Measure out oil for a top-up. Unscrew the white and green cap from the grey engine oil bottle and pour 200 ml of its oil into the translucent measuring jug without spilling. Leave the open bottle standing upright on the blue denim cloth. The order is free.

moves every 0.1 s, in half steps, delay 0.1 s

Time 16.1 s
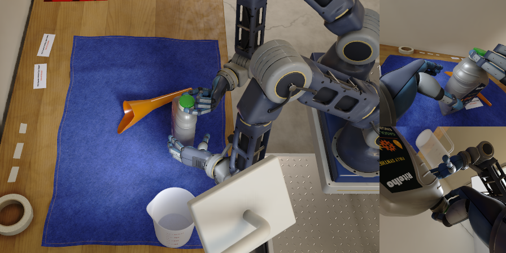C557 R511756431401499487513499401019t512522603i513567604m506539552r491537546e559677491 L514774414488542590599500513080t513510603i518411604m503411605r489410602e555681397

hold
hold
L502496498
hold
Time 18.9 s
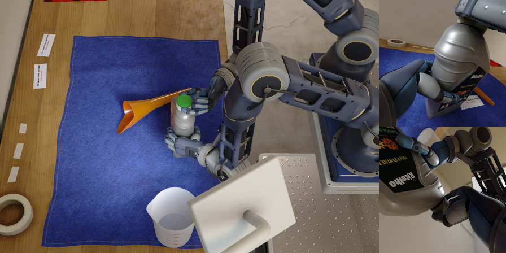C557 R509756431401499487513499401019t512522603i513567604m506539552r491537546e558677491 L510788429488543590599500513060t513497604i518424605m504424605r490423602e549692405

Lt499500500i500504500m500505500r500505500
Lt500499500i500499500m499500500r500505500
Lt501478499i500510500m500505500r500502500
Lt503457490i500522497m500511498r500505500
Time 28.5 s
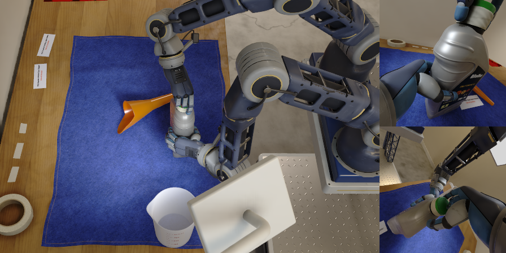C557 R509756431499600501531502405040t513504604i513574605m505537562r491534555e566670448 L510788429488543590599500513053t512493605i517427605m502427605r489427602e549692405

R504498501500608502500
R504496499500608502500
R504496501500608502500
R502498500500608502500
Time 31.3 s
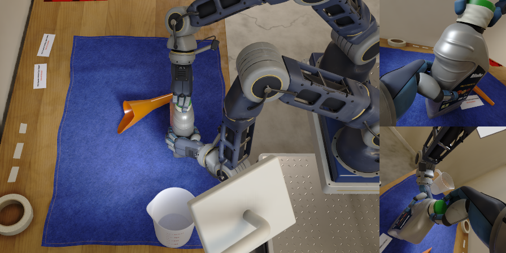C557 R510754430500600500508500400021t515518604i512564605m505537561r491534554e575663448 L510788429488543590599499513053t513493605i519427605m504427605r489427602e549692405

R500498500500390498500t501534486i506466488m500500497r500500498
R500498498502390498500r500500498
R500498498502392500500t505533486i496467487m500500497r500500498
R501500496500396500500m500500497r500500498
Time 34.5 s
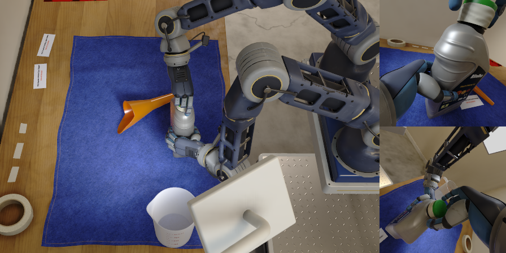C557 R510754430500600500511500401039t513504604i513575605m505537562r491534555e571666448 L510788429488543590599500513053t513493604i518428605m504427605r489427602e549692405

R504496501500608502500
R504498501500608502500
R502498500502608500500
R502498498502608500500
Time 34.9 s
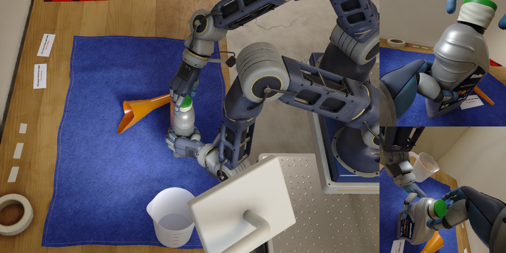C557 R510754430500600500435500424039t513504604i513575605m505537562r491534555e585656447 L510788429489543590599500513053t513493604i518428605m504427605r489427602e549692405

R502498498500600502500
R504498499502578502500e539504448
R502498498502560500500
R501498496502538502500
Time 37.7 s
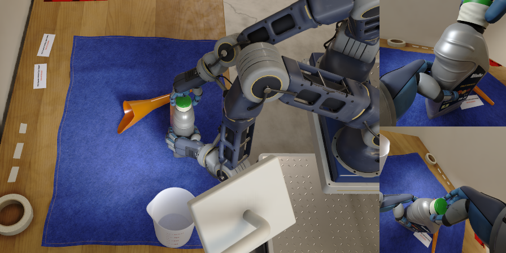C557 R510754430500600500400500493024t513517604i512571606m505537562r491534555e599656431 L510788429488543590599500513053t514493605i518428605m504427605r489427602e549692405

Rt499500500i501498500
Rt500511498i501486499m500500499r500500499
Rt502523493i502473495m500500497r500500498
Rt504532487i504466490
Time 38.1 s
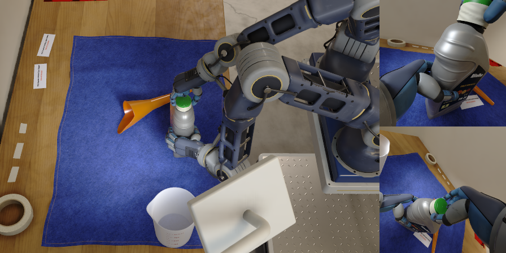C557 R510754430500600500400500493021t513520604i513568606m505537562r491534555e599656431 L510788429488543590599500513053t514493605i518428605m504427605r489427602e549692405

Rm500500497r500500498
R502498500500494500500t504533486i504465488m500500497r500500498
R502498500500472500500r500500498 Lt504448478r501509499
R502498502500452500500m500500497r500500498e465478575
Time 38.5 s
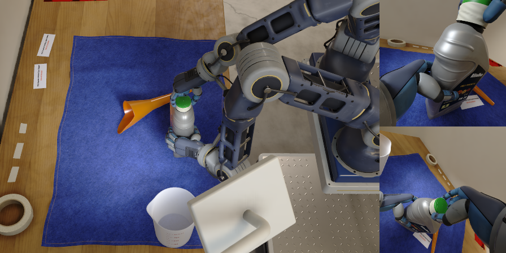C557 R510754430500600501401500488019t512521604i513567606m505537558r491534552e599656432 L510788429488543590599500513053t514493605i518428605m504427605r489427602e549692405

R501496504500432500500r500500498
R502496500500416500500
R500496502500404500500t502533486m500500498r500501498
R500496502500396500500
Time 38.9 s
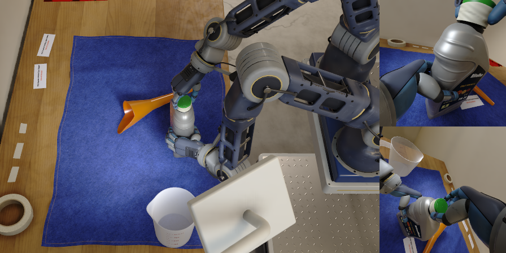C557 R510754430500600501421500439019t514521604i511567605m505537555r491534550e591653445 L510788429488543590599500513053t513493604i518428605m504427605r490427602e549692405

R502496502500392500500
R502496500500390498500t501533485m500501499r500501498
R502496500500390498500
R502496500498392498500
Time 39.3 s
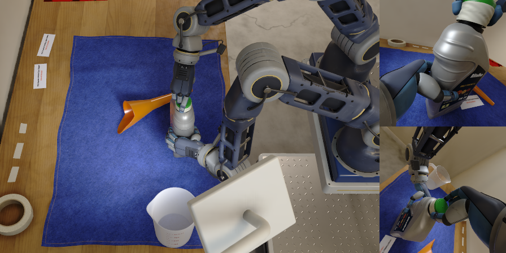C557 R510754430499600501490501400019t514520604i511567605m505537553r491535548e578660449 L510788429488543590599500513053t513493604i518428605m504427605r490427602e549692404

R502496498498392498500
R502496498500392498500
R502496498500392498500
R500496498500390500500
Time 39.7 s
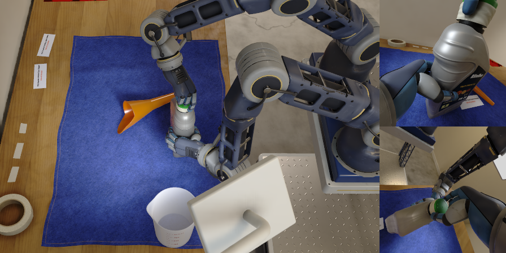C557 R510754430499600501558501419020t513520604i511567605m505538553r491536547e565672449 L510788429488543590599500513053t513493604i518428605m504427605r490427602e549692405

R500496498500398500500
R503496496502414500500
R505496497502438500500
R505496497500470500500t501533485r500501500
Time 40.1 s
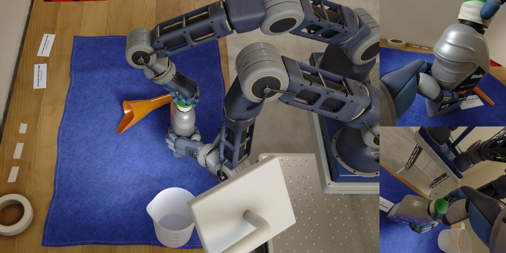C557 R509754430499600500599501486020t513520604i511567605m505538553r491536547e559681444 L510788429488543590599500513053t512494604i518428605m504427605r490427602e549692405

hold
hold
Rt500528490i505472492
Rt500511498i502489499
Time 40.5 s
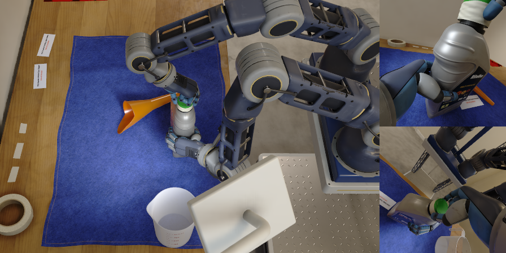C557 R509754430500600500600500493020t513520604i512567605m505538553r491536547e559682442 L510788429488543590599500513053t512494604i518428605m504427605r490427602e549692405

Rt500499500i499501500
Rt501498500i498503500
Rt501497500i498505500
Rt501484499i500514499m500499504r500498503
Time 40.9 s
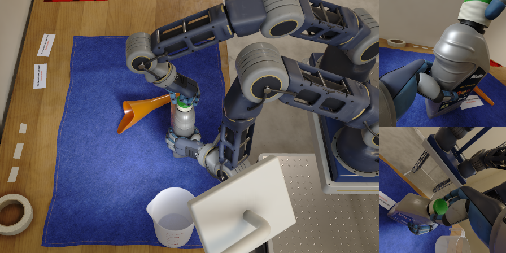C557 R509754430499600500600501493024t513517605i512568605m505538553r491537547e559682442 L510788429488543590599500513053t512494604i518428605m504427605r490427602e549692405

Rt500483499i501509500m500499506r500499504
Rt499488499i501502500m500499506r500499504
Rt499497500i501496500m500500505r500499505
R502498500t499502500
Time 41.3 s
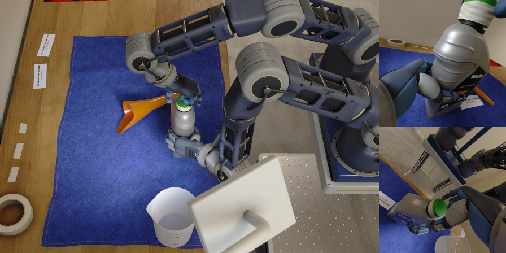C557 R509754430499600500600501493043t513501604i512577605m505537559r491535551e559682442 L510788429488543590599500513053t512494604i518428605m504427605r490427602e549692405

R502496500500502498500m500500502r500499504
R502496500500524498500
R504498501500550500500m500500501
R504498503500574502500
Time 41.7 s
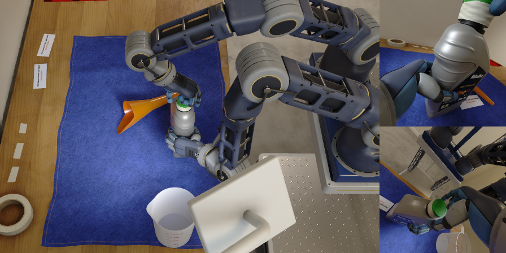C557 R509753430500600501598500480040t512503604i513574605m505537562r491534555e559682443 L510788429488543590599500513053t512494604i518428605m504427605r490427602e549692405

R502498502500588502500 Lt507447478
R502496502500594500500
R504496501500596500500
R504498501500598502500
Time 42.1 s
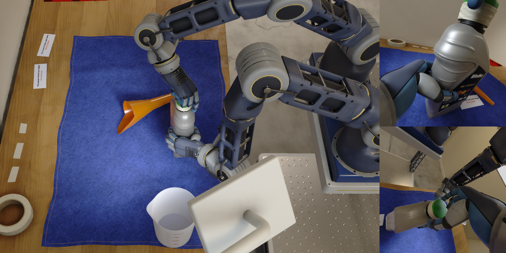C557 R510753430500600501572500431039t512504604i513574605m505537562r491534556e563675447 L510788429488543590599500513053t513493604i518428605m504427605r490427602e549692405

R504498501500596502500
R504498501500596500500
R504496501500596500500
R504496501500596502500
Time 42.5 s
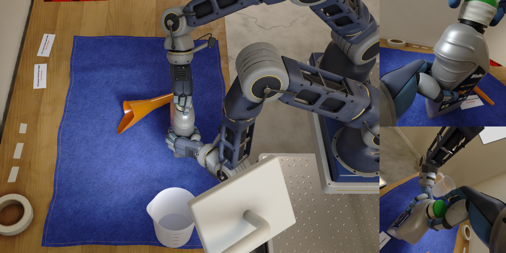C557 R510753430501600501498501400039t512504604i513574605m505537562r491534556e573664449 L510788429488543590599500513053t513493604i518428605m504427605r490427602e549692405

R504498501500596502500
R504498501500596502500
R502498500502594502500
R502498498502590500500
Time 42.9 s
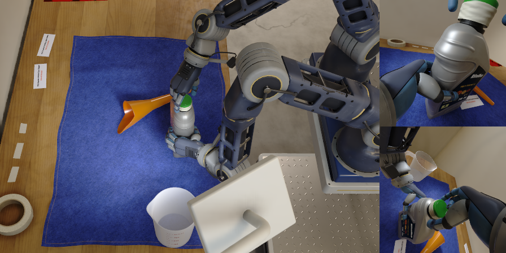C557 R510753430500600500432500427039t512504604i513574605m505537562r491534556e586655448 L510788429488543590599500513053t513493604i518428605m504427605r490427602e549692405

R504498499500584500500
R504500499500576500500e537506445
R502500500502566500500e541524407
R500496498502550502500
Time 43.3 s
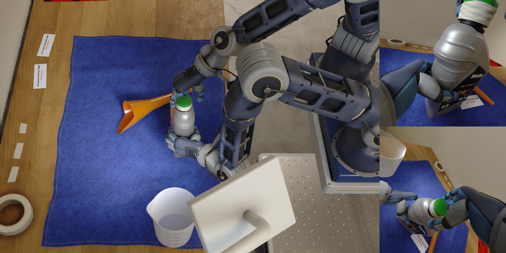C557 R511754430501600500402501479039t512504604i513574605m505537562r491534556e596653441 L510788429488543590599500513053t513493604i518428605m504427605r490427602e549692405

R500494498502526502500
hold
hold
hold
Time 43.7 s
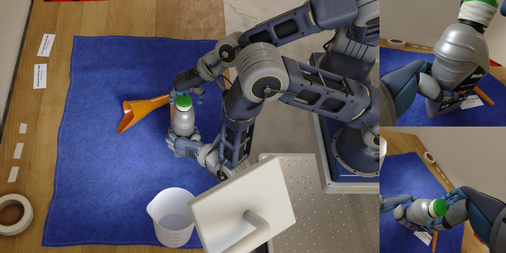C557 R511753430500600501400500496039t512504604i513574605m505537562r491534556e601658427 L510788429488543590599500513053t513493604i518428605m504427605r490427602e549692405

hold
hold
hold
R502498498
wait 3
Rt501506500i500494500
hold
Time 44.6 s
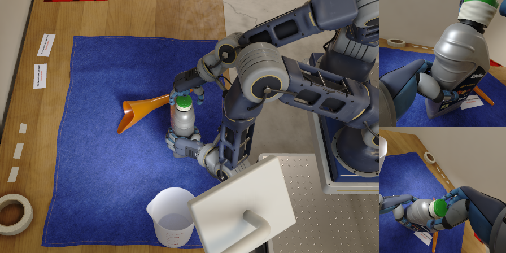C557 R511753429500600501400500496039t512504604i513574605m505537562r491534556e601658427 L510788429488543590599500513053t513493604i518428605m504427605r490427602e549692405

Ri500494500
Rt500504500i500495500
Rt500504500i500499500
Rt500504500i500501500
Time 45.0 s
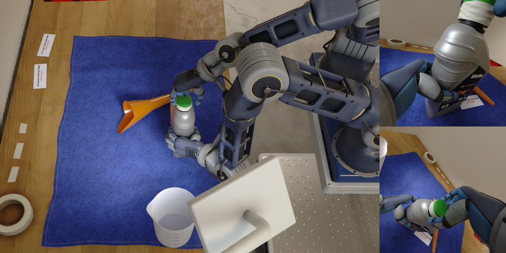C557 R511753429500600501400500496030t513510604i513568605m505537562r491534556e601658427 L510788429488543590599500513053t513494604i518428605m504427605r490427602e549692405

Rt500504500i500501500
Rt500504500
Rt500504500
Rt500504500
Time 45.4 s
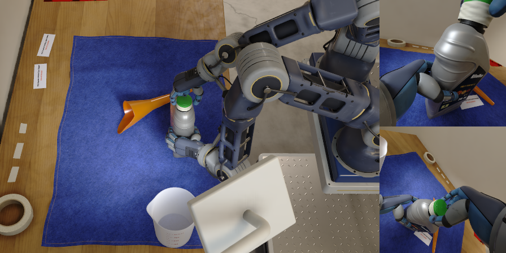C557 R511753429500600501400500496027t513514604i513569605m505537562r491534556e601658427 L510788429488543590599500513053t513494604i518428605m504427605r490427602e549692405

hold
Rt500503500
hold
Rt500507499i501490499r500500499
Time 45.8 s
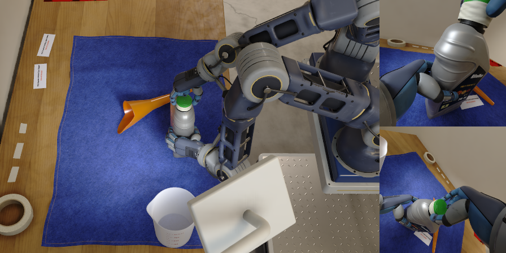C557 R511753429500600501400500496023t513518604i513569605m505537562r491534556e601658427 L510788429488543590599500513053t513494604i518428605m504427605r490427602e549692405

Rt501520495i502476496m500500497r500500497
Rt503531488i504465490
R502500500500490500500t504532487
R502500502500468500500t504534486i504466488m500500497r500500498
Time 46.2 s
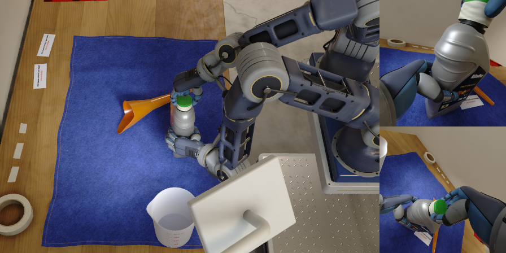C557 R511753429500600501400500496020t513519604i513566605m505537560r491534553e601658427 L510788429488543590599500513053t513494604i518428605m504427605r490427602e549692405

R503498505500446500500r500500498
R504498503500432500500m500500497r500500498
R502498502500424500500m500500497r500500498
R500498502498416500500e458514521
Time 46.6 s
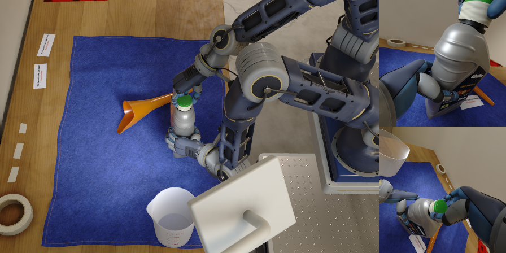C557 R511753430500600501408501462019t515520604i511566605m505537557r491534551e594652444 L510788429488543590599500513053t513494604i518428605m504427605r490427602e549692405

R500498502498408500500t500533486m500500498r500501498
R500498502500402500500
R500498502500400500500m500501498r500501498
R502498500498402498500
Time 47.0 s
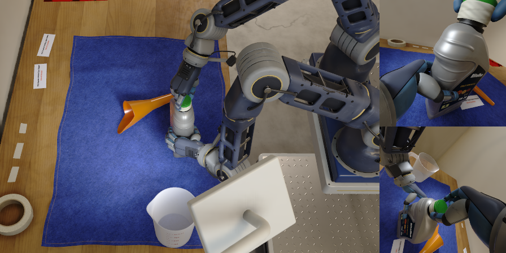C557 R510753430500600501451501413019t515520604i511565605m505537554r491535549e584656448 L510788429488543590599500513053t514493604i518428605m504427605r490427602e549692405

R502498500498402498500
R500498500500402500500
R500498498500402500500t499533486r500501499
R502500498500400498500
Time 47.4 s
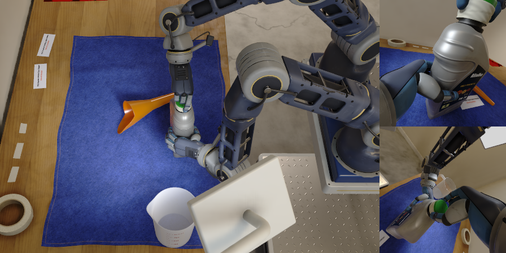C557 R510753430499600501521501402019t515520604i511565605m505538553r491535548e571665449 L510788429488543590599500513053t514493604i518428605m504427605r490427602e549692404

R502500498500400498500
R502500498500402498500
R503500496500402498500
R503500496500412498500
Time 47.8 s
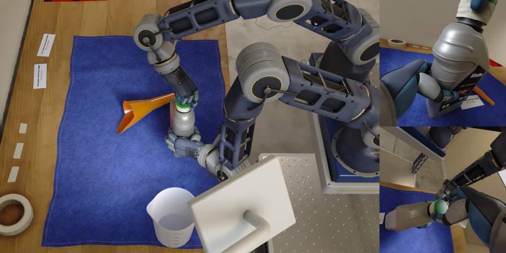C557 R510753430500600500581501442019t514520604i511565605m505538553r491536547e562676447 L510788429488543590599500513053t514493604i518428605m504427605r490427602e549692404

R503498496500426500500
R503498496500452500500
hold
R504500499500494498500
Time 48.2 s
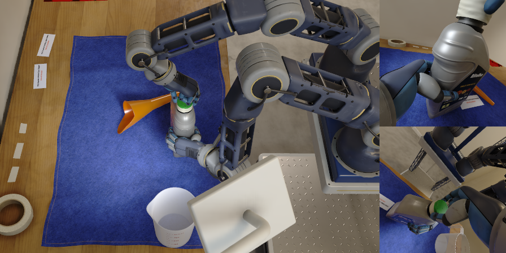C557 R509753430500600500600500490019t514520604i511565605m505538553r491536547e559682443 L510788429488543590599500513053t513494604i518428605m504427605r490427602e549692404

hold
Rt499533486i506466488
R502496498502498500500
R504492499502496500500
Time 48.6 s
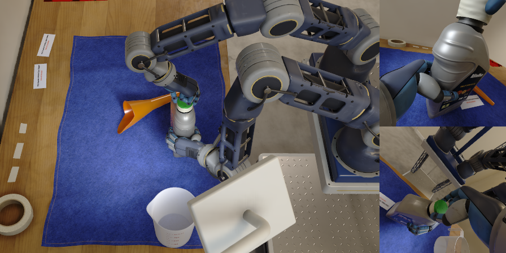C557 R509753430500600500600500493019t514520604i511565605m505538553r491536547e559682442 L510788429488543590599500513053t513494604i518428605m504427605r490427602e549692404

R505484497500492500500
R505474497500488500500
R504466499500486500500
R504460499500486500500
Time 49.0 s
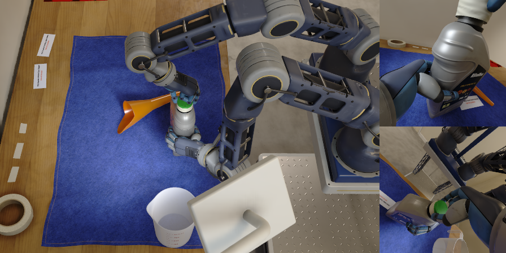C557 R509751430500600500600500498020t512519604i512565605m505538553r491536547e559682442 L510787429488542590599501513053t514494604i519428605m504428605r490427602e549691404

R502462498500488500500t504534486e508496487
R505464497500490500500e509496483
R505466497
hold
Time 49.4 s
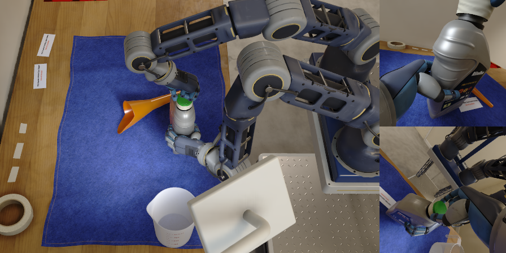C557 R509749429501600500600500507020t513518605i512563605m505538553r491536547e560682439 L510786429487542590599502513053t518494604i520428605m505428605r491428602e549691404

hold
R504464501
R504476501
R504490501
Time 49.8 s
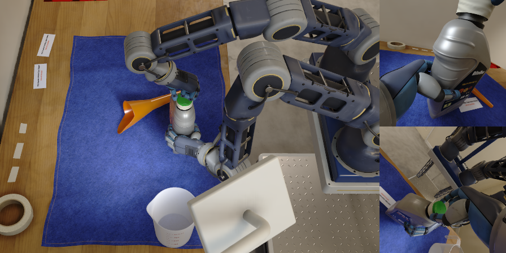C557 R509748429501600500600499507020t514518605i512563605m505538553r491536547e560682439 L510786429487542590599502513053t518494604i520428605m505428605r491428602e549690404

R504498499
R502498498
R502498498
hold
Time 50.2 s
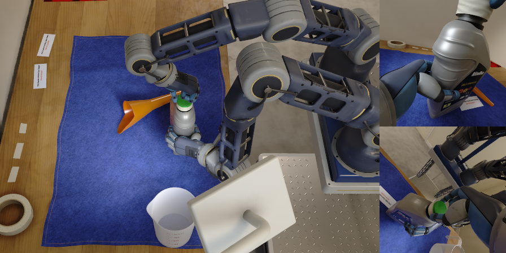C557 R510750429501600500600499507020t514518605i512563605m505538553r491536547e560683439 L510787429488542590599501513053t517494604i519428605m504428605r490428602e549691404

hold
hold
R502480500
hold
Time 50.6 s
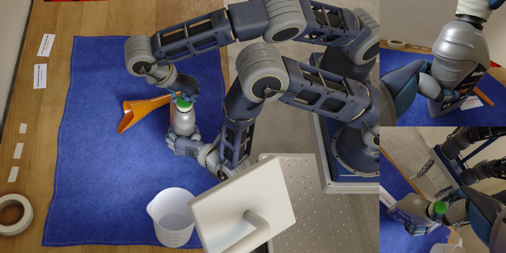C557 R509751429500600500600500507020t514518605i512563605m505538553r491536547e560683439 L510787429488542590599501513053t516494604i519428605m504428605r490428602e549691404

hold
hold
R502480500
hold
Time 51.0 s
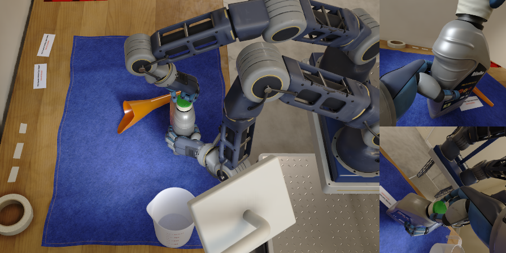C557 R509750429501600500600499507020t514518605i512563605m505538553r491536547e560683439 L510787429488542590599501513053t517494604i519428605m504428605r490428602e549691404

hold
hold
hold
R504502501t501519495i502483496
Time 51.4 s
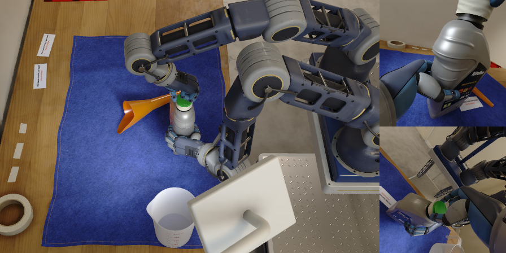C557 R509749429501600500600499507020t514518605i512563605m505538553r491536547e560683439 L510786429488542590599501513053t518494604i520428605m505428605r490428602e549691404

Rt501500500i500499500
Rt500498500i500502500
Rt499497500i500504500 Lt504447478i498531493r500508500
Rt499489499i500510500m500499502r500499502
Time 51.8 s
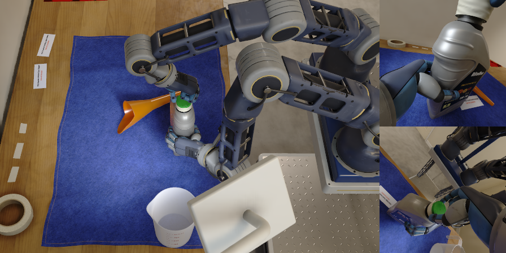C557 R509750429500600500600500507024t515514605i512564605m505538553r491536547e560683439 L510788429488543590599500513053t516494604i519428605m504428605r490428602e549692404

Rt498485499i500514500m500499506r500499504
R502502500t498488499i500507500m500498506r500499504
Rt499496500m500499506r500499505
R502510502t500502500m500500504r500499504
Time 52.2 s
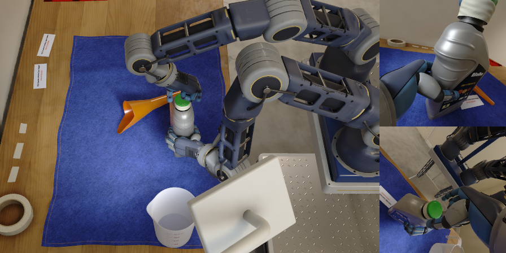C557 R509750429500600500600500507043t513502605i512577605m505536558r491535550e560683439 L510788429488543590599500513053t516493604i518428605m503428605r489428602e549692405

R503524505m500501503r500499504
R505526505500514502500e500508488
R504514503500542502500
R504502501500570500500
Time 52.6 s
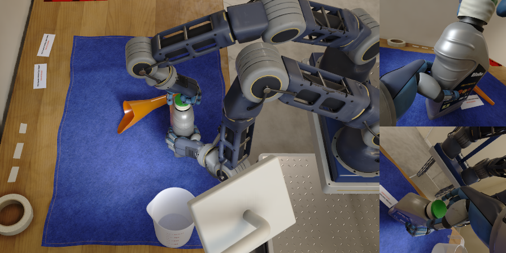C557 R510754430500600500600500503040t513503604i512575605m505537562r491534555e560684438 L510788429488543590599500513053t516493604i518428605m503428605r489428602e549692405

R502498502500590500500
R504498501500602502500 Lt506447478
R504498503500606502500
R504496503498604500500
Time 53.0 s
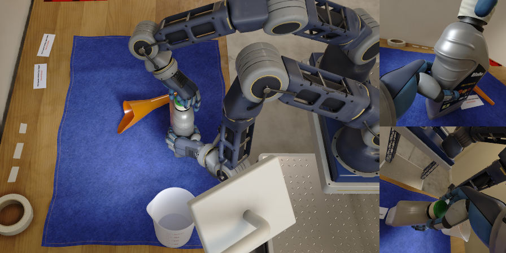C557 R510755430499600501583501443040t513504604i512575605m505537562r491534555e562678442 L510788429488543590599500513053t516493604i518428605m503428605r489428602e549692405

R504496501498604500500e541446519
R504498501500604500500
R504498501500604502500
R504498501500604502500
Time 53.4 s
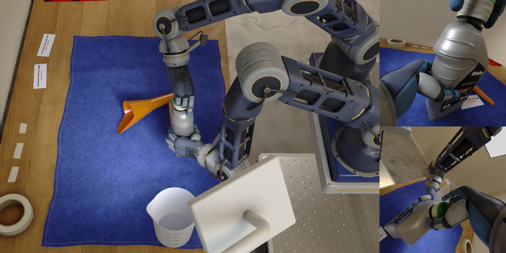C557 R510755430500600500518500402040t513504604i512575605m505537562r491534555e571667445 L510788429488543590599500513053t518494604i518428605m503428605r489429602e549692405

R504496501500604502500
R504498499500604500500
R504498499500604500500
R502498500500596502500
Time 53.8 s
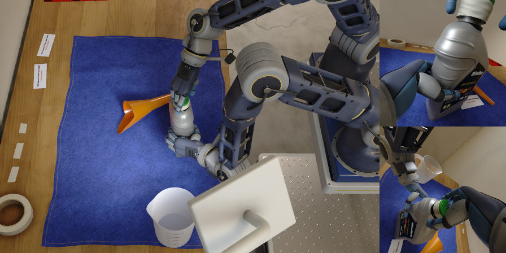C557 R511755430500600500442500418040t513504604i512575605m505537562r491534555e586657444 L510788429488543590599500513053t518494604i518428605m503428605r489429602e549692405

R502498500502582502500e543490473
R502498498502556500500
R502496498500526502500
R500496502500506502500i501499500
